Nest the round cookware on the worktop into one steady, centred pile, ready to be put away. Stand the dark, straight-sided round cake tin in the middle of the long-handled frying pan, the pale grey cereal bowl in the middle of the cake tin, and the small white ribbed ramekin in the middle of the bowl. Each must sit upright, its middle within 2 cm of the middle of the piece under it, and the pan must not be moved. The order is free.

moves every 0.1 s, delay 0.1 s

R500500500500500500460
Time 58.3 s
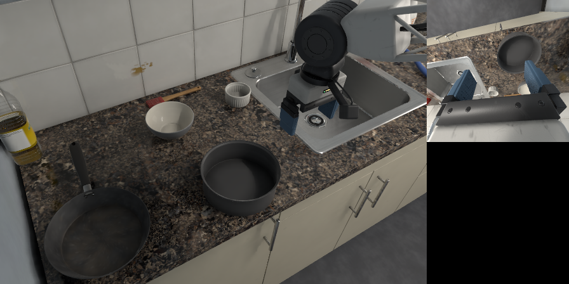C545 R552620386500600500414500449094e669520294

R499504503500500500460
R498511509500500501460
R496521517499500502460
R494529524498500503471
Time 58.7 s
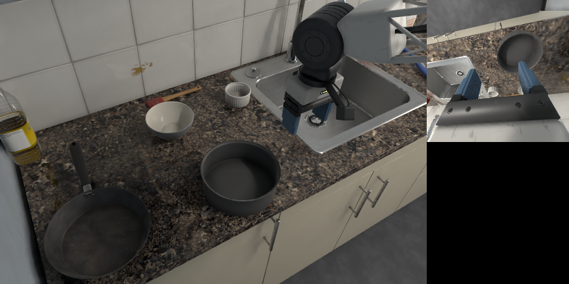C545 R551623388499600500414499449066e668521295

R493537530497500505500
R493542532497500506500
R492544531497500506500
R491545528497500506500
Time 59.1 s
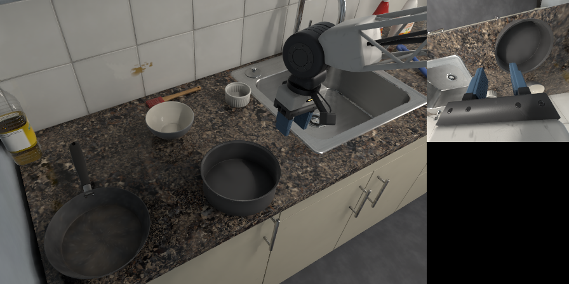C545 R548639401492600495414491449044e658523306

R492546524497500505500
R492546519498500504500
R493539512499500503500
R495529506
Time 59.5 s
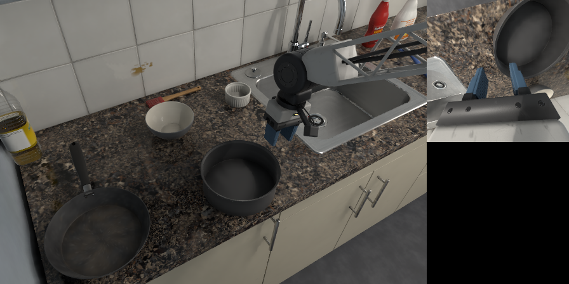C545 R544660410485598491415483450044e646530320

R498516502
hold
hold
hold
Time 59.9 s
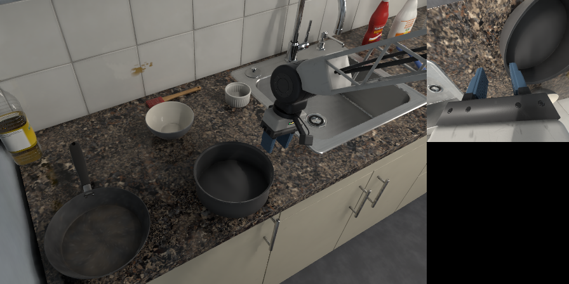C545 R543664411485598491415482450044e644531322

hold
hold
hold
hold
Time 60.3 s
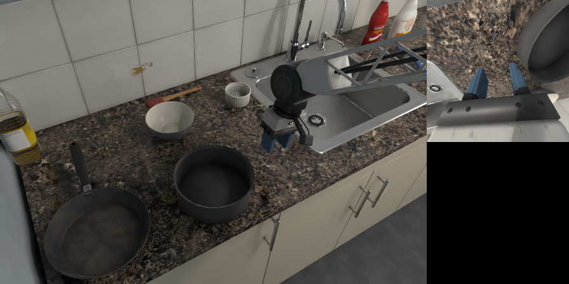C545 R543664411485598491415482450044e644531322

hold
R493500498
R485500496
R475501493
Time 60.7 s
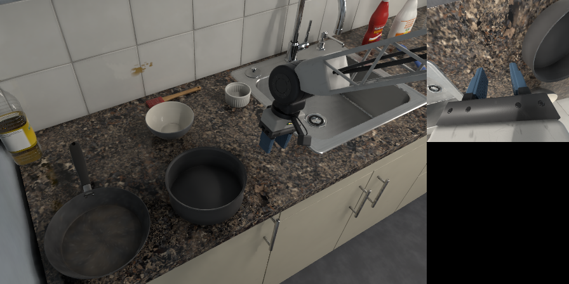C545 R540664410485598491415482450044e643531322

R468500490
R464500488
R465500489
R472500492
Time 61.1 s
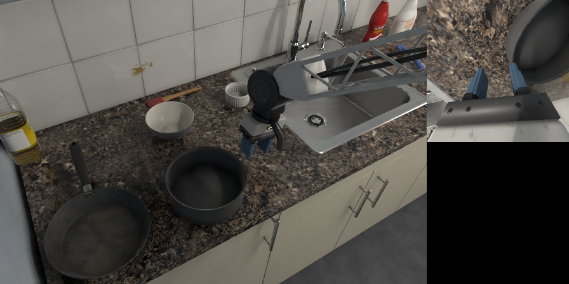C545 R526665405485598491415483450044e635533324

R481499495
R490499497
hold
hold
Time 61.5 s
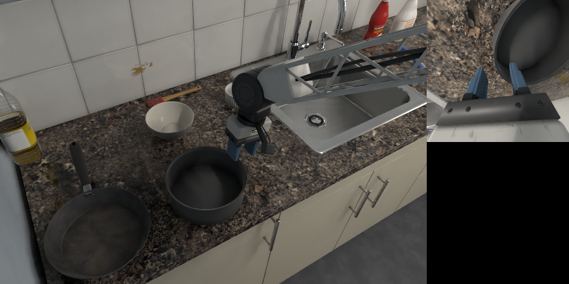C545 R521664404485598491415482450044e633534324

hold
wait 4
R500508500
R499517499
R497525498
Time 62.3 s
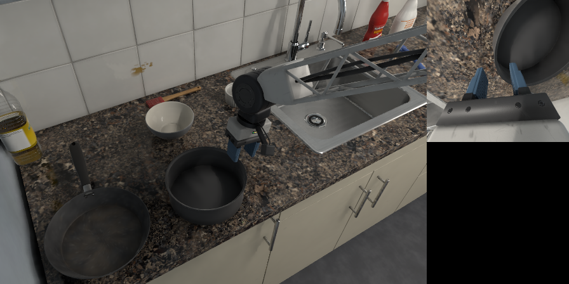C545 R521668404485598491415482450044e631535325

R496528497
R496525497
R497516498
R498507499
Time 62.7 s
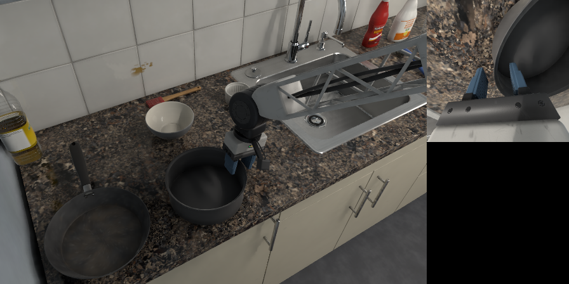C545 R519677403485598491415482450044e628538327

hold
R500501500
R500501500500500500460
R500501500500500500460
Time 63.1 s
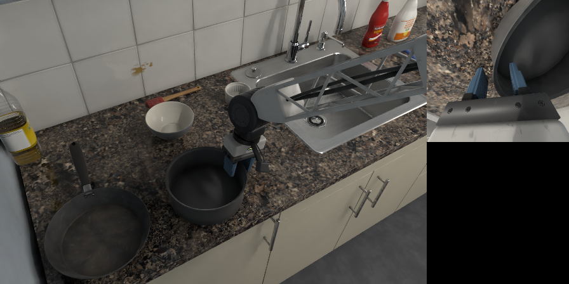C545 R519679402485598491415482450044e627538328

R500500500500500500460
hold
R500500500500500500460
hold
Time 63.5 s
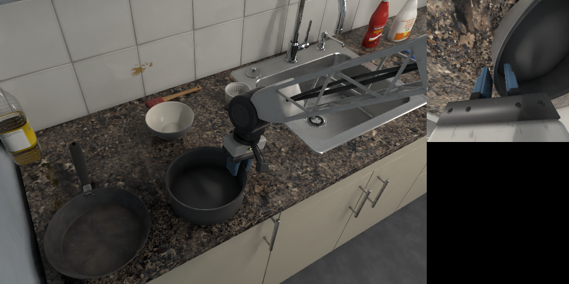C545 R519679402485598491415482450012e627538328

hold
hold
hold
hold
hold
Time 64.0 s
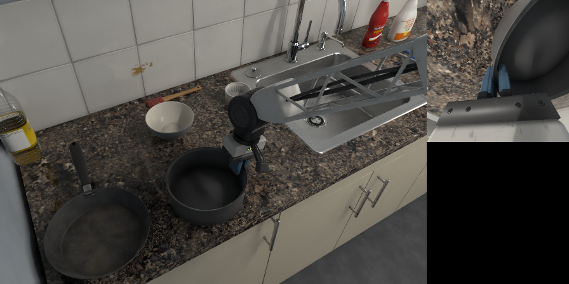C545 R519679402485599491415483450008e627538328

hold
R499500499
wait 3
R499493500
R498484499
